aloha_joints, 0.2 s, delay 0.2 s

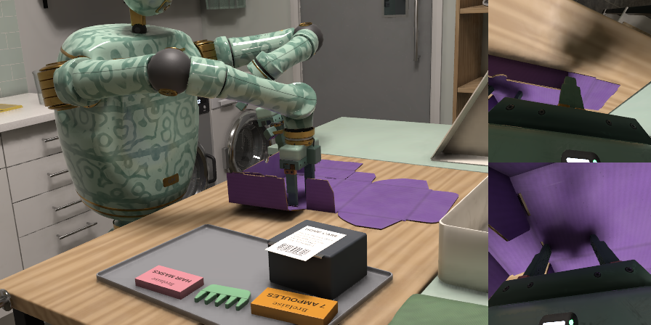R joints 110 0 -117 68 -94 81 -147, 551 9 15, 1 0 -100, -10 100 0, 76. L joints 112 46 -105 135 -130 97 -114, 401 170 68, 20 3 -98, -10 99 1, 0. Torso joints 265. Base. Camera 1247 -1114 459, -58 77 -26, 80 59 -6
[1.952, 0.806, -1.828, 2.355, -2.275, 1.699, -1.995, 0.00, 1.912, 0.004, -2.049, 1.184, -1.639, 1.417, -2.565, 0.69, 0.265, 0.000, 0.000, 0.000]

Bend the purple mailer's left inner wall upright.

[1.953, 1.028, -1.886, 2.244, -2.211, 1.641, -2.228, 0.00, 1.896, -0.003, -2.058, 1.173, -1.644, 1.410, -2.566, 0.69, 0.264, 0.000, 0.000, 0.000]
